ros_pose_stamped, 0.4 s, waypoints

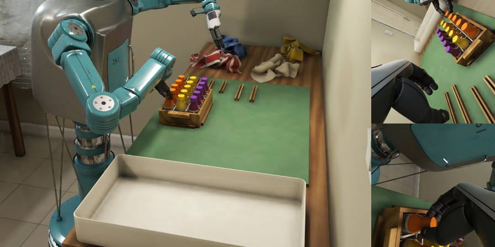R 341 -46 919, 32 38 -87, -74 68 2, 18, tips 15 30 124, 21 63 125, 4 64 125. L 460 332 1004, 37 1 -93, -20 98 -7, 42, tips 15 -18 125, 21 -76 125, 4 -75 125. Base. Camera 764 -1460 1560, -22 86 -46, 97 24 0
right_pose: {position: {x: 0.3411, y: -0.0462, z: 0.9187}, orientation: {x: -0.387, y: 0.886, z: 0.112, w: 0.228}}
right_gripper: {position: 0.0184}
right_thumb: {thumb_x: 0.0149, thumb_y: 0.0301, thumb_z: 0.1242}
right_index: {index_x: 0.0206, index_y: 0.0635, index_z: 0.1250}
right_middle: {middle_x: 0.0041, middle_y: 0.0635, middle_z: 0.1252}
left_pose: {position: {x: 0.4604, y: 0.3316, z: 1.0038}, orientation: {x: -0.106, y: 0.976, z: -0.013, w: 0.189}}
left_gripper: {position: 0.0425}
left_thumb: {thumb_x: 0.0148, thumb_y: -0.0181, thumb_z: 0.1246}
left_index: {index_x: 0.0208, index_y: -0.0756, index_z: 0.1255}
left_middle: {middle_x: 0.0045, middle_y: -0.0755, middle_z: 0.1255}
base: {forward: 0.0000, left: 0.0000, turn_left: 0.000}

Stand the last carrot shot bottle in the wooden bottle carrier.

right_pose: {position: {x: 0.3413, y: -0.0465, z: 0.9160}, orientation: {x: -0.387, y: 0.887, z: 0.110, w: 0.228}}
right_gripper: {position: 0.0033}
right_thumb: {thumb_x: 0.0154, thumb_y: 0.0424, thumb_z: 0.1209}
right_index: {index_x: 0.0207, index_y: 0.0558, index_z: 0.1226}
right_middle: {middle_x: 0.0043, middle_y: 0.0588, middle_z: 0.1234}
left_gripper: {position: 0.0424}
left_thumb: {thumb_x: 0.0148, thumb_y: -0.0182, thumb_z: 0.1247}
left_index: {index_x: 0.0208, index_y: -0.0756, index_z: 0.1260}
base: {forward: 0.0000, left: -0.0001, turn_left: 0.000}
